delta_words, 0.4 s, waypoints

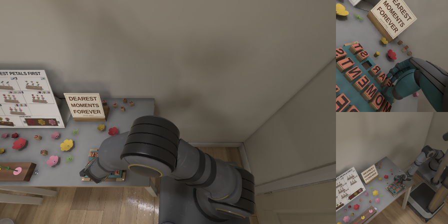R -239 693 222, 0 100 3, -10 -3 99, 19, tips 12 23 104, 20 55 105, 5 54 106. Base. Head 1 57. Camera 737, 0 84 54, 100 0 0

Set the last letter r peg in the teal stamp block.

R left 1 up 20 away 15 tipnear 1 ccw 4 tipright 1 open 10t500495500i500505500m500507500 B500500500
